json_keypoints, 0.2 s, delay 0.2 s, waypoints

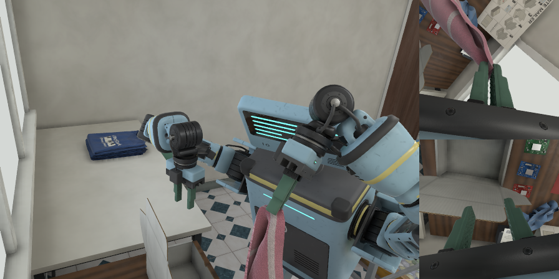R 353 -223 1205, 0 1 -100, 0 100 1, 42. L 458 123 1413, 53 -9 -85, 85 15 51, 5. Base. Camera 928 371 1769, -68 -61 -40, -68 73 6
{"right": {"points": [352.4, -223.7, 1324.5, 352.6, -253.4, 1204.3, 352.5, -191.7, 1204.9]}, "left": {"points": [394.5, 134.5, 1514.9, 468.4, 125.2, 1420.0, 447.0, 121.5, 1407.0]}, "base": [0.0, 0.0, 0.000]}

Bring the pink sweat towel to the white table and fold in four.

{"right": {"points": [351.5, -223.3, 1324.6, 352.7, -253.5, 1204.4, 352.3, -191.8, 1204.7]}, "left": {"points": [394.3, 134.8, 1515.1, 469.1, 125.7, 1420.7, 446.3, 121.6, 1406.9]}, "base": [0.1, 0.0, 0.000]}
